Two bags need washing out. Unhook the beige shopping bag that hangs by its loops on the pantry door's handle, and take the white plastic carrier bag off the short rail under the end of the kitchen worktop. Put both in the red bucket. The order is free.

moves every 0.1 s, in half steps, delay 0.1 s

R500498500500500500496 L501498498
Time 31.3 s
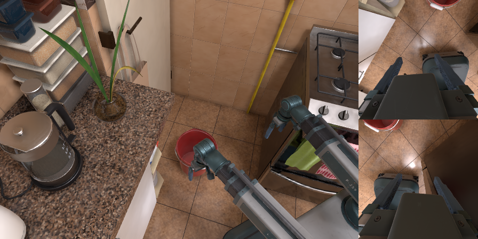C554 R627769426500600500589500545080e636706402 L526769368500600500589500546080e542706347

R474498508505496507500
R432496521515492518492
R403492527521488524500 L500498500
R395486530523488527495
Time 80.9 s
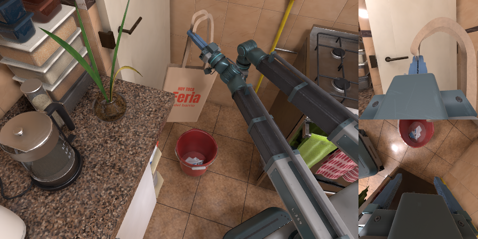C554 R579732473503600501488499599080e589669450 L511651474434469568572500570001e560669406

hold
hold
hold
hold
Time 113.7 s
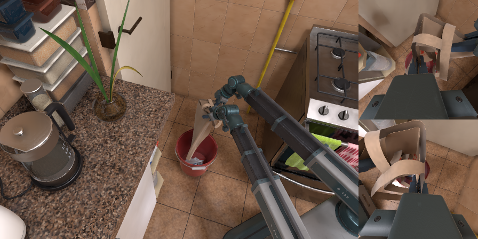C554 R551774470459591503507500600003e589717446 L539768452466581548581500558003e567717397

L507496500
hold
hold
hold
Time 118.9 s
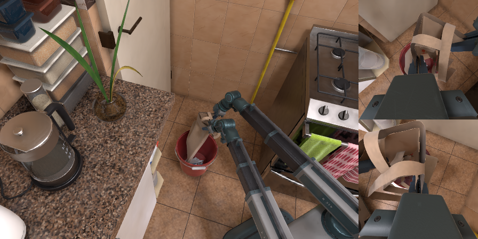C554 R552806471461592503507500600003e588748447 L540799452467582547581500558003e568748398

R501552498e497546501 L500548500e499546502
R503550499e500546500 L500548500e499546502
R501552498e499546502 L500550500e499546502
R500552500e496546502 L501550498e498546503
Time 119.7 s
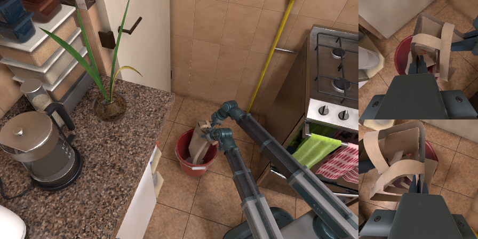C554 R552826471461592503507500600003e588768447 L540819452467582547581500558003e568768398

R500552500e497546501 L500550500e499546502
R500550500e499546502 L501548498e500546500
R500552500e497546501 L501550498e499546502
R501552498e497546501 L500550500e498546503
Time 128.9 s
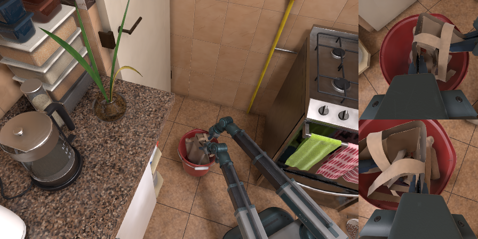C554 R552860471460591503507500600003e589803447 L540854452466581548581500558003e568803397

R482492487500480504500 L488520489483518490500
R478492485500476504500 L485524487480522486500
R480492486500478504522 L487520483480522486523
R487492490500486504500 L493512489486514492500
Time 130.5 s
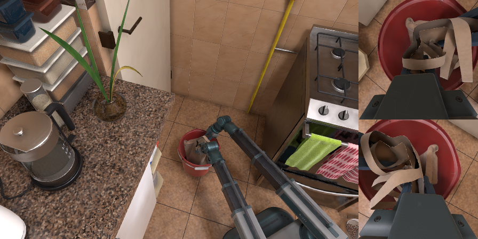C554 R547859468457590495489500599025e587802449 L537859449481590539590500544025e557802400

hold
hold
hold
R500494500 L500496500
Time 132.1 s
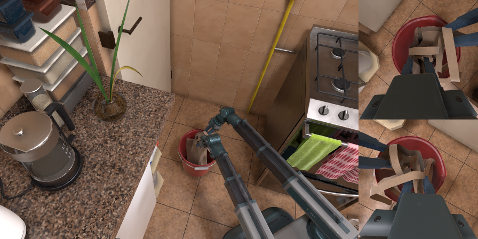C554 R547836468455589495489500599025e588781449 L537836449480589540590500544025e558781399

R500442500e500454500 L501442498e500454500
R500442500e500454500 L500442500e500454500
R500440500e503454499 L500440500e501454498
R501440498e501454498 L500440500e500454500
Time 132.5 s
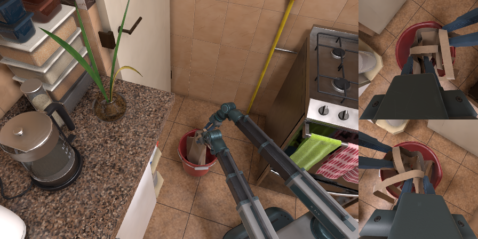C554 R547826468455589495489500599025e588771449 L537826449480589541590500544025e558771399

R501440498e501454498 L501440498e501454498
R500442500e500454500 L501442498e500454500
R500442500e500454500 L500442500e499454502
R500446500e497454498 L500448500e498454503
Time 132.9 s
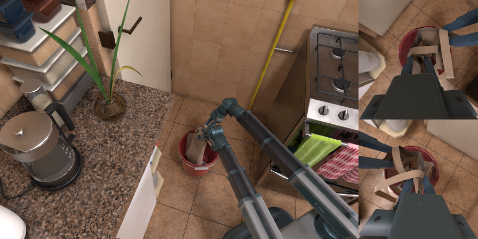C554 R547815468455589495489500599025e588759449 L537815449480589541590500544025e558759399

R501456498e492456498 L500456500e495456509
R501468498e494470499 L501468498e497470505
L501484498
R500494500
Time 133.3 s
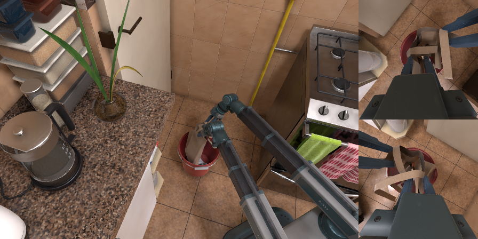C554 R547809468457590495489500599025e587752449 L537809449481590539590500544025e557752400

hold
hold
hold
hold
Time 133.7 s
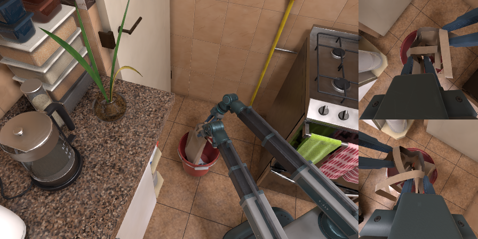C554 R547809468456590495489500599025e587753449 L537809449481590539590500544025e557753400

hold
hold
hold
hold
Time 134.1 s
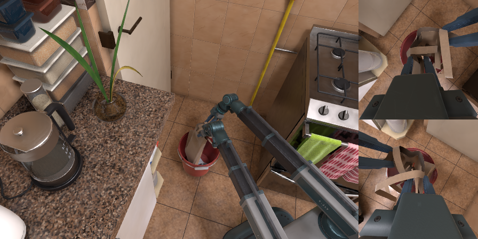C554 R547809468456590495489500599025e587753449 L537809449481590539590500544025e557753400

hold
hold
hold
R501498498 L500498500
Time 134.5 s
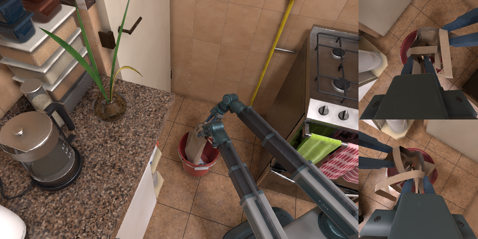C554 R547809468456590495489500599025e587753449 L537809449481590539590500544025e557753400

R501506498e498510499 L500506500e499510502
R500524500e498526499 L500524500e499526502
R500540500e496540500 L500540500e498540503
R500552500e494548499 L500552500e497548505
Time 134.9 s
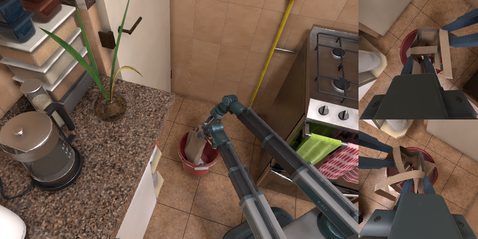C554 R547813468457590495489500599025e587755449 L537813449481590539590500544025e557755400

R501552498e494546499 L501552498e496546507
R500548500e497546498 L501550498e498546503
R500538500e504546500 L501540498e500546496
R500522500e504528500 L500522500e502528497
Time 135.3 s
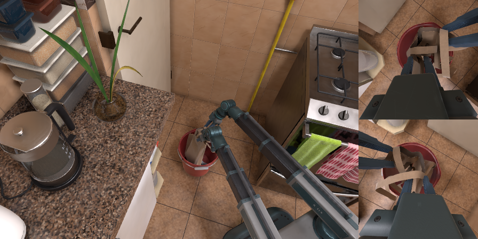C554 R547823468457590495489500599025e586765449 L537823449481590538590500544025e557765400

hold
hold
hold
hold
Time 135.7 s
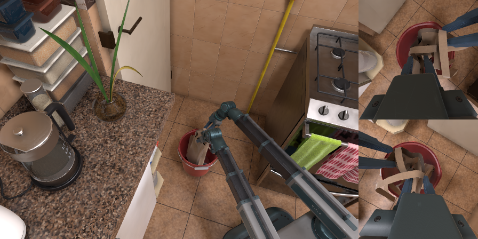C554 R547826468457590495489500599025e587769449 L537825449481590539590500544025e557769400

hold
hold
hold
hold
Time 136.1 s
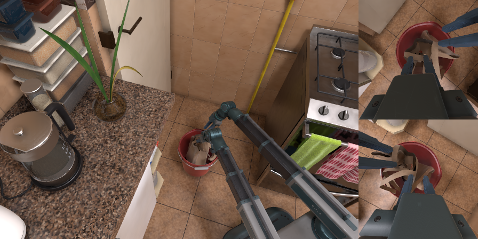C554 R547826468457590495489500599025e587769449 L537825449481590539590500544025e557769400

hold
hold
hold
hold
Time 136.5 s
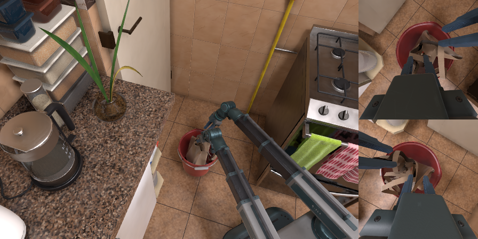C554 R547826468457590495489500599025e587769449 L537825449481590539590500544025e557769400

hold
hold
hold
hold
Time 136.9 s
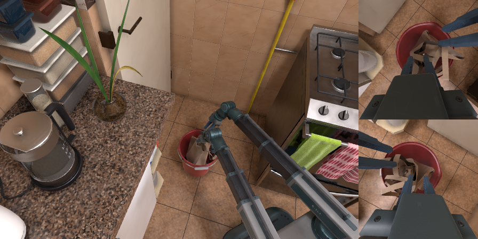C554 R547826468457590495489500599025e587769449 L537825449481590539590500544025e557769400

hold
hold
hold
hold
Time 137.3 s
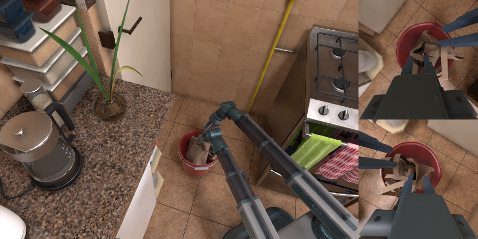C554 R547826468457590495489500599025e587769449 L537825449481590539590500544025e557769400

hold
hold
hold
hold
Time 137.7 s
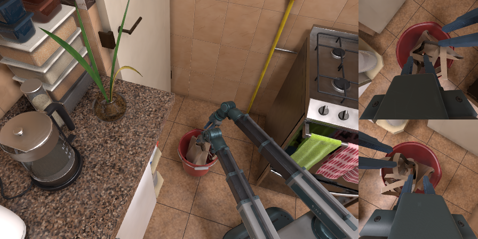C554 R547826468457590495489500599025e587769449 L537825449481590539590500544025e557769400

hold
hold
hold
hold
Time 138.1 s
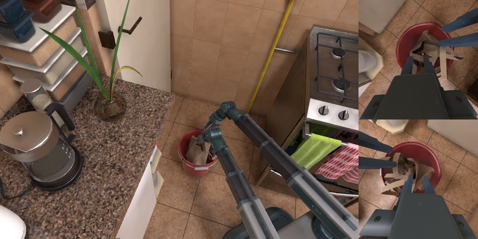C554 R547826468457590495489500599025e587769449 L537825449481590539590500544025e557769400

hold
hold
hold
hold
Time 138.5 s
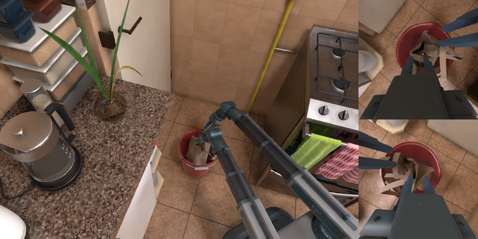C554 R547826468457590495489500599025e587769449 L537825449481590539590500544025e557769400

hold
hold
hold
hold
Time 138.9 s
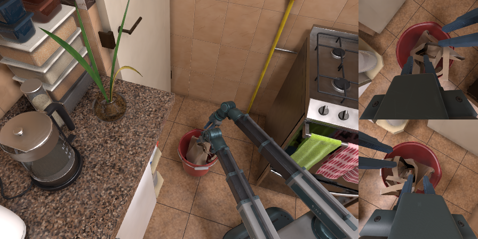C554 R547826468457590495489500599025e587769449 L537825449481590539590500544025e557769400

hold
hold
hold
hold
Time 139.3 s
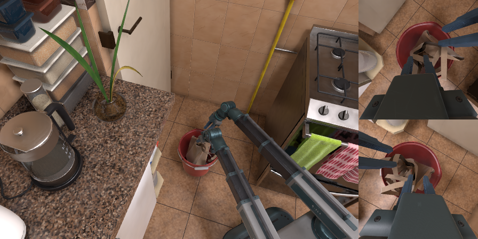C554 R547826468457590495489500599025e587769449 L537825449481590539590500544025e557769400

hold
hold
hold
hold
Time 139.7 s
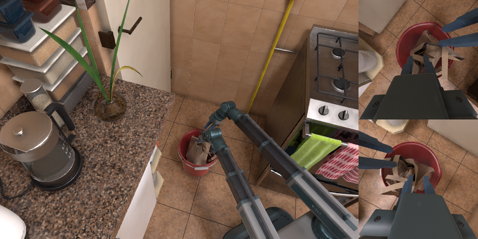C554 R547826468457590495489500599025e587769449 L537825449481590539590500544025e557769400

hold
hold
hold
hold
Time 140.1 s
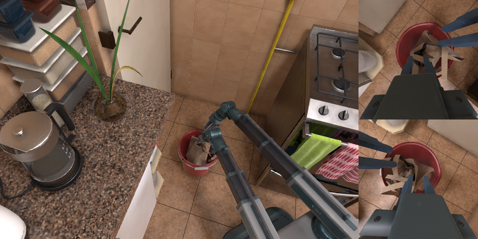C554 R547826468457590495489500599025e587769449 L537825449481590539590500544025e557769400

hold
hold
hold
hold
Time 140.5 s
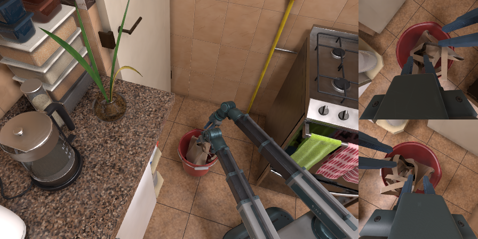C554 R547826468457590495489500599025e587769449 L537825449481590539590500544025e557769400

hold
R501506498e501510498 L501506498e500510500
R501524498e501526498 L501524498e500526500
R500538500e498542499 L500540500e499542502
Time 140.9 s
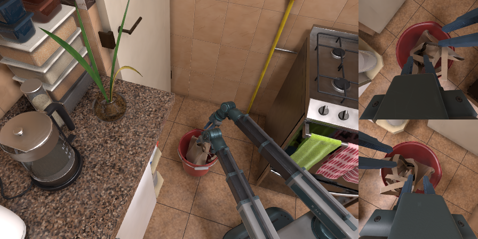C554 R547827468457590495489500599025e587769449 L537827449481590539590500544025e557769400

R500542500e500546500 L500542500e499546502
R500534500e500538500 L500534500e500538500
R501518498e500522500 L501518498e500522500
hold
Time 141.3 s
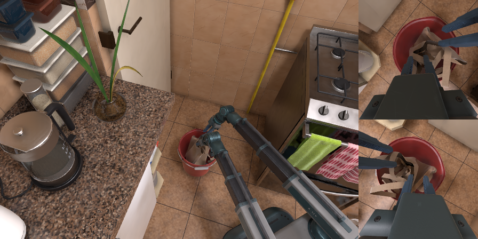C554 R547835468457590495489500599025e587778449 L537835449481590539590500544025e557778400

hold
R500494500
L500496500
hold
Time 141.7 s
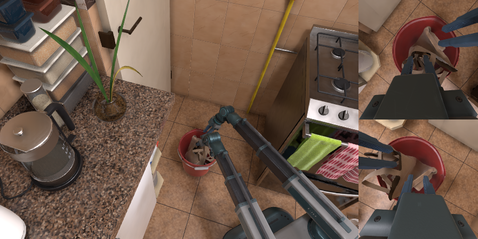C554 R547836468457590495489500599025e587779449 L537835449481590539590500544025e557779400

hold
hold
hold
hold
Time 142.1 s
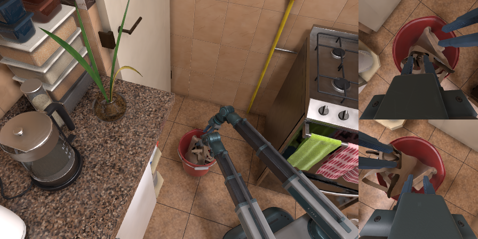C554 R547836468457590495489500599025e587779449 L537835449481590539590500544025e557779400

R499496495501500498515 L495488481507500504507
R499498490502500497531 L490478462515500506515
R496502486501500494500 L488474449518500508500
R497506489502500489500 L489476447517502507500
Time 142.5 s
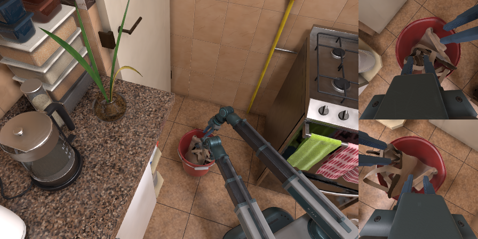C554 R547836466458591496489500599025e586779448 L535833444478586545590500544026e558779394

R495512493504500481500 L487482442510502506500
R494516494503500474500 L486488436507500504500
R495518497503500467500 L483492433
R495516497503500463500 L483496430
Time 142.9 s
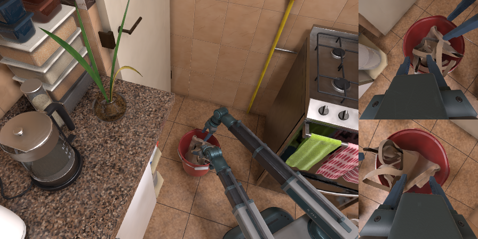C554 R546839465472596497489500599056e579779446 L532830432475582551590500544040e558779377

R497510498505500459500 L483498430
R498504499506500462500 L485496434
R500498500504500477500 L490496457
hold
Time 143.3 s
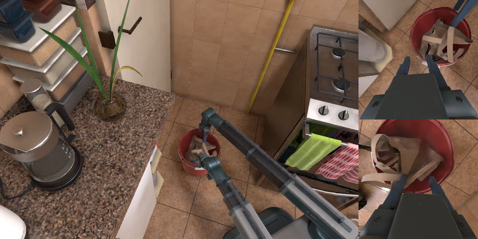C554 R545842465499600500489500599056e563779445 L529830418475582552590500544040e556779363

hold
R499496497500500500460
R498496499500500500460
R500496500500500500460
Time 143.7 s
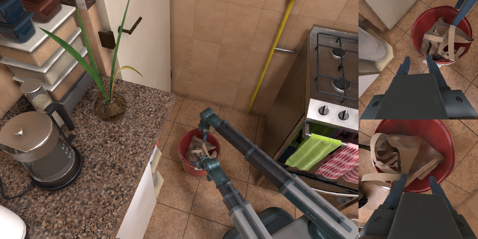C554 R545842465500600500489500599056e561779444 L529830417475582551590500544040e556779362

hold
R501496498500500500460
R500496500500500500461
hold
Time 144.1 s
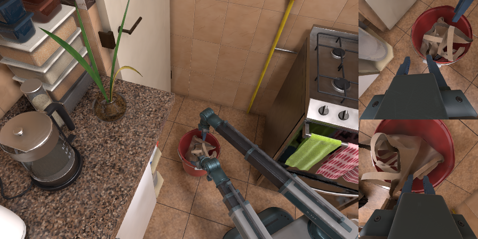C554 R545842465500600500489500599017e560779444 L529830417475582551590500544040e556779362

L501496498
hold
hold
R498496499
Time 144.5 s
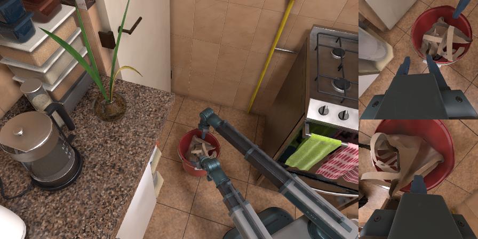C554 R545842465500600500489500599000e560779445 L529830417475582551590500544040e556779362

R487496502
R475496507
R469496510
R469496510
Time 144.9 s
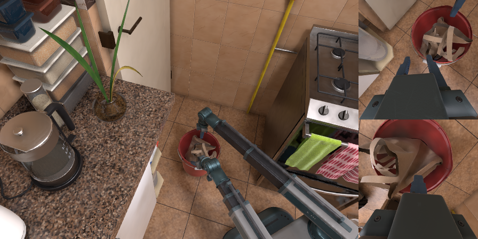C554 R542842466500600500489500599000e558779445 L529830417475582551590500544040e556779362

R481496505
hold
hold
hold
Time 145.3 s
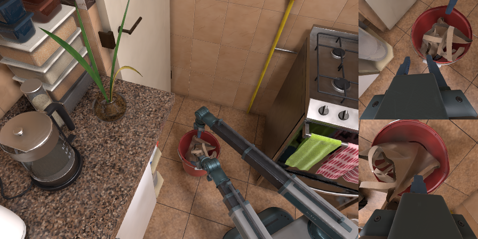C554 R538842467500600500489500599000e554779447 L529830417475582551590500544040e556779362

hold
hold
hold
hold
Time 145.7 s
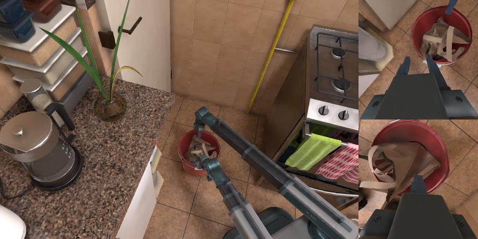C554 R538842467500600500489500599000e554779447 L529830417475582551590500544040e556779362

hold
hold
hold
hold
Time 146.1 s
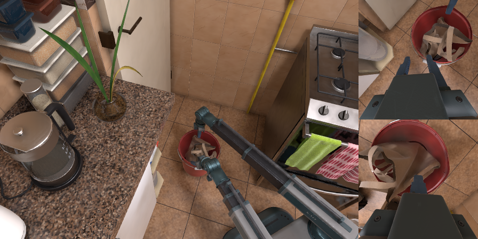C554 R538842467500600500489500599000e554779447 L529830417475582551590500544040e556779362

hold
hold
hold
hold
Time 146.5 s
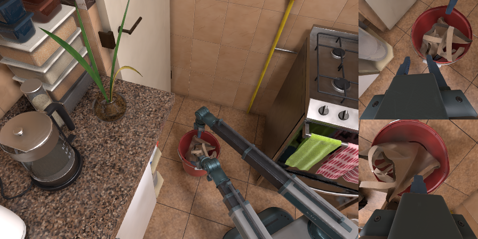C554 R538842467500600500489500599000e554779447 L529830417475582551590500544040e556779362

hold
hold
hold
hold
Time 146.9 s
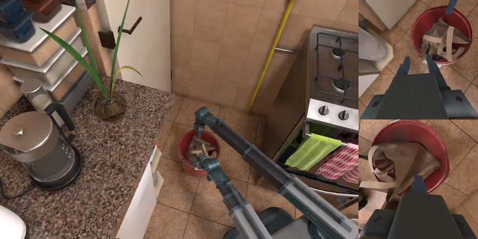C554 R538842467500600500489500599000e554779447 L529830417475582551590500544040e556779362

hold
hold
hold
hold
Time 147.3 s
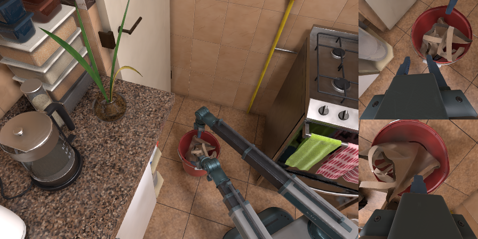C554 R538842467500600500489500599000e554779447 L529830417475582551590500544040e556779362

hold
hold
hold
hold
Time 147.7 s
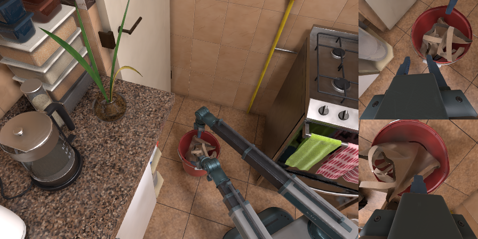C554 R538842467500600500489500599000e554779447 L529830417475582551590500544040e556779362

hold
hold
hold
hold
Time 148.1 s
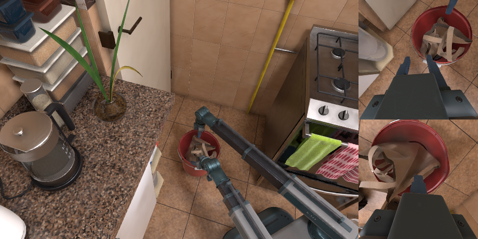C554 R538842467500600500489500599000e554779447 L529830417475582551590500544040e556779362

hold
hold
hold
hold
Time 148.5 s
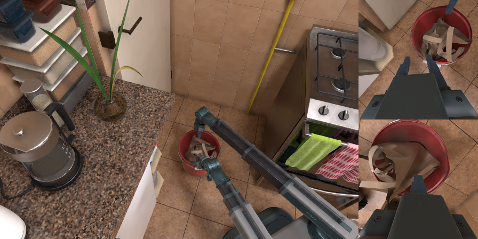C554 R538842467500600500489500599000e554779447 L529830417475582551590500544040e556779362

hold
hold
hold
hold
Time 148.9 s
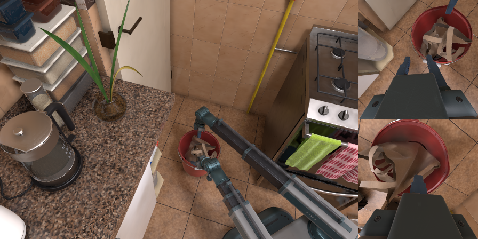C554 R538842467500600500489500599000e554779447 L529830417475582551590500544040e556779362

hold
hold
hold
hold
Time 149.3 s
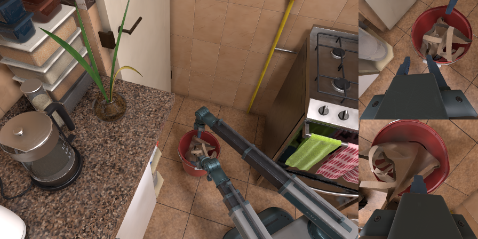C554 R538842467500600500489500599000e554779447 L529830417475582551590500544040e556779362

hold
hold
hold
hold
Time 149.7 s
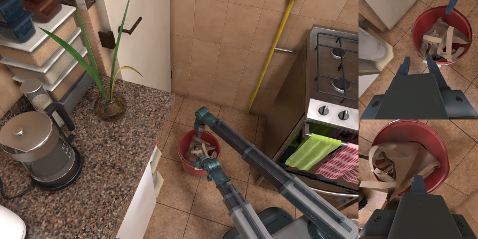C554 R538842467500600500489500599000e554779447 L529830417475582551590500544040e556779362

hold
hold
hold
hold
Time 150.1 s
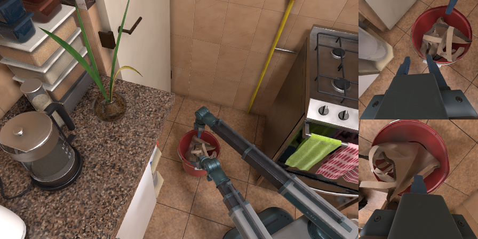C554 R538842467500600500489500599000e554779447 L529830417475582551590500544040e556779362

hold
hold
hold
hold
